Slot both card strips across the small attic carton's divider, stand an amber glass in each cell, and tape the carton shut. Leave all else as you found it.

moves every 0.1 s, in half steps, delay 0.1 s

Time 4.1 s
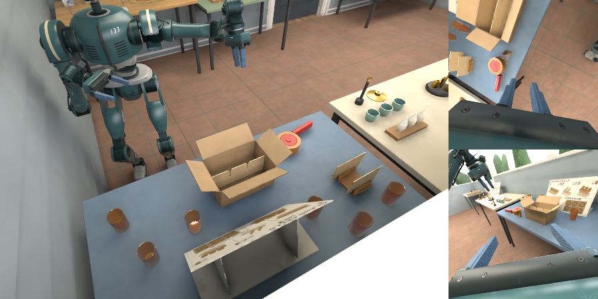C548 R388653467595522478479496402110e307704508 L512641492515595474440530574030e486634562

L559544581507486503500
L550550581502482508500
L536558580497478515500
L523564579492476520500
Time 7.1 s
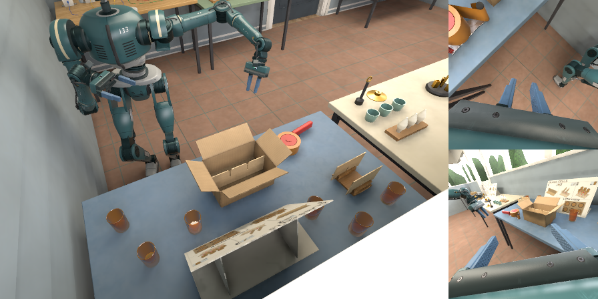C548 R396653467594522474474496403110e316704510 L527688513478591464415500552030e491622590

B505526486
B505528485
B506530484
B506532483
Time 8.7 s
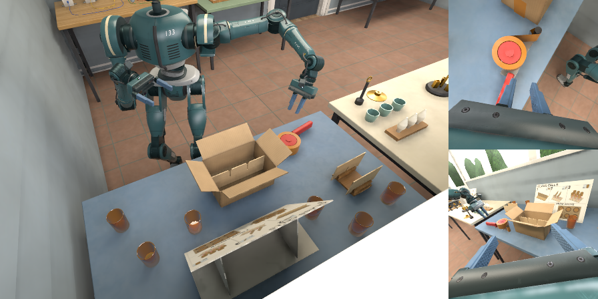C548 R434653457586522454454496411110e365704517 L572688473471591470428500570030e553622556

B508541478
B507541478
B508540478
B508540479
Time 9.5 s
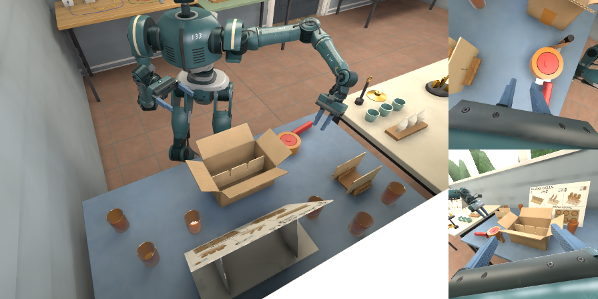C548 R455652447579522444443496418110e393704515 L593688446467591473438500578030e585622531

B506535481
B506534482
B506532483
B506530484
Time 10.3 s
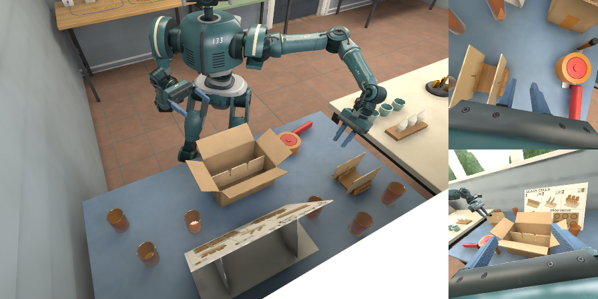C548 R470653438573522436435496424110e416704512 L608688423465591477446500584030e609622508

B504521489
B504519490
B503516491
B502514492
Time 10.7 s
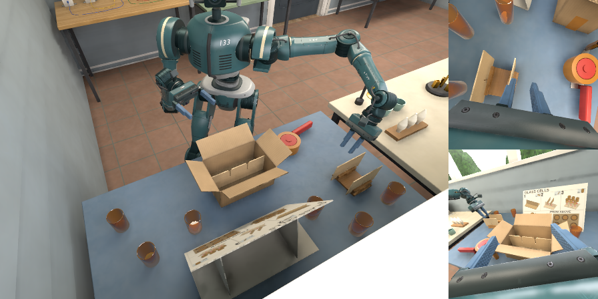C548 R475653434571523434433496426110e424704510 L612688415464591478449500586030e616622499

B502512494
B502509495
B501506497
B500504498
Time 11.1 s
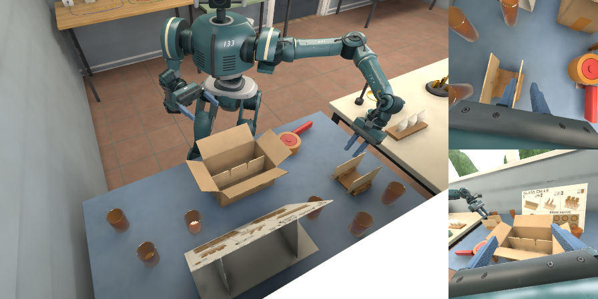C548 R477653432570523432431496427110e428704509 L614689411463591479450500587030e620622494

hold
hold
hold
R494500491495502505460e514500499 L495518495500500500491
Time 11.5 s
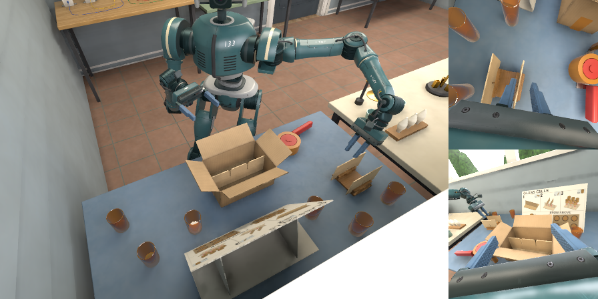C548 R477653432570522432431496428110e429704509 L614688410463591479450500587030e621622494

R489498480488506513460e524500497 L494538489500498500500
R483498469481508518460e509498494 L493554487
R478496464476510522460 L494554491
R475496460474512524460 L495550497
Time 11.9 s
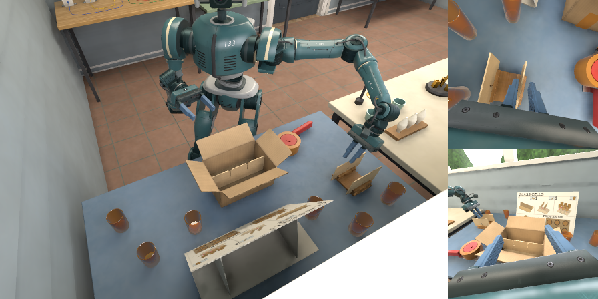C548 R475652428565522427429482432081e431703508 L613697408463591479450500586021e621624491

R475496458473512526460 L500542500500500500479
R475496460473512526464 L500526500
R475496460473512526500 L500510500
R476492464475510526500
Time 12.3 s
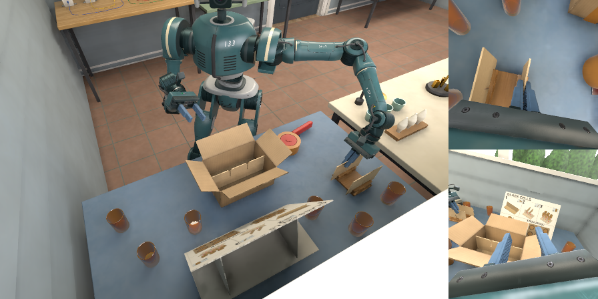C548 R469651419554518418430456444045e427702506 L613704408464591478450500586003e620626488

R474492467475510528500
R475490469475510528500
R475490471475510528500 L500502500
R476490473475510528500e472492494
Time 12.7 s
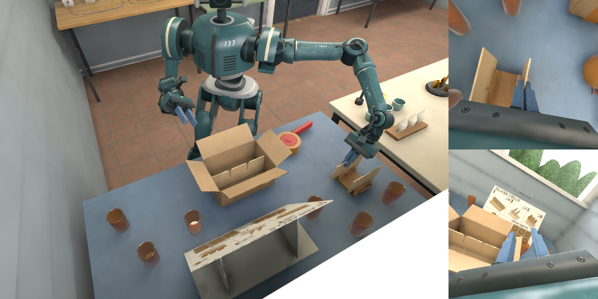C548 R464649412545513412438433459032e422701505 L613704408464591478450501586002e620626488

R478488472476510530500 L500500500
R478488474478508529500 L500480500
R479488478478508529500 L496456501502498500500
R477488480478508529500 L483432498502488500500
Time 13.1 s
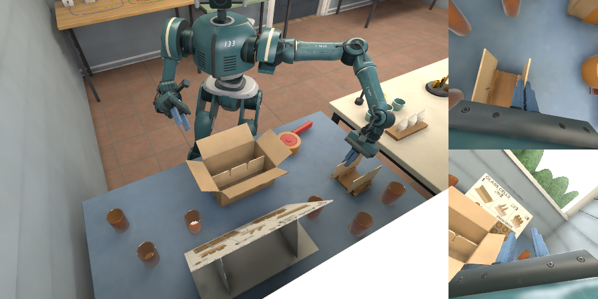C548 R459647406537506407453415475032e417699503 L613701408464591479450500586002e620626488

R477488480478508531500 L466424495502478500500
R479486480478508531500 L452422494502470500500
R482486481478508529500 L443424494504466499500
R482486483478508529500e475488497 L441426492504464499500
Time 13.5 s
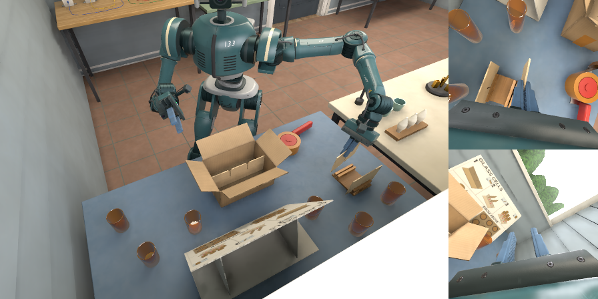C548 R455644402531499405473404493032e412697502 L605685407468591474436499577002e621621494

R482488483480508531500e472486496 L441426490504462499500
R483486485481508533500e474486495 L439430493502462500500
R483486487480508531500e477488497 L437436493502462500500
R485486487480508531500 L433446492504462499500
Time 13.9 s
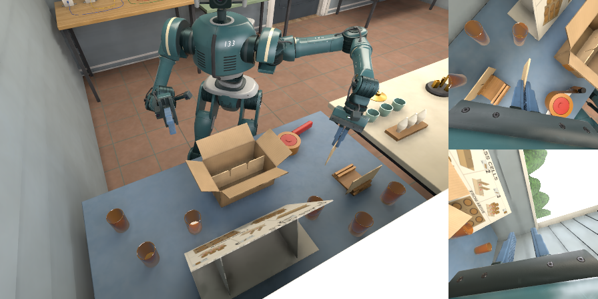C548 R451641399527491404496400508032e406694502 L592670406477592469418498556002e620618496

R485488487480506531500 L428456491504462499500
R485488487481506533500 L423470492504462499500
R487488488481506533500 L416482492502462500500
R490488492481506533500 L410492491502462500500
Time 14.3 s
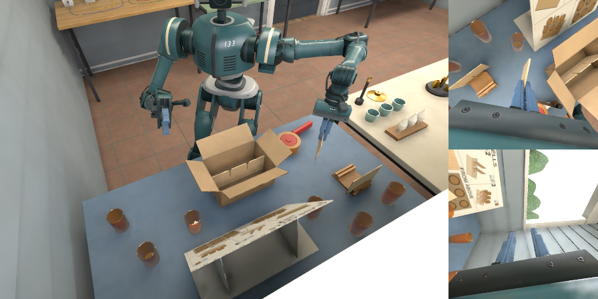C548 R448639396525483405520405522032e401691501 L576662404486593467405498532002e620620489

R490490492481506533500 L408498491504462501500
R488488492481506533500 L408504493504462501500e455582389
R490488492482506532500 L408508493504462499500e439572388
R490490494482506532500 L408512493502462500500e431558398
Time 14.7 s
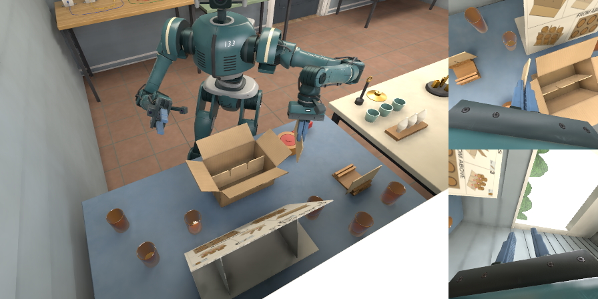C548 R445636394526476407543416534032e397689501 L557662403496594467400497505002e614635469

R493492495482506532500 L408518493504462499500e427538407
R493494495482506532500 L410526493504464499500e432510421
R493494495483506534500 L410530493504464499500e431492429
R493494495483506534500 L415530494502464500500e434484439
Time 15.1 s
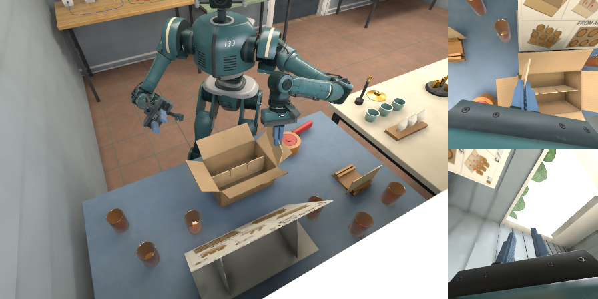C548 R444635393528470409563434541032e393685500 L538666401506595470402499478002e599643449

R495494495483506534500 L420530497502468500500e435478446
R495498497483504534500 L438526497502474500500e451478462
R495500497483504534500 L456518497502482502500e464482475
R496502499485504534500 L477508499500490502500e481490488
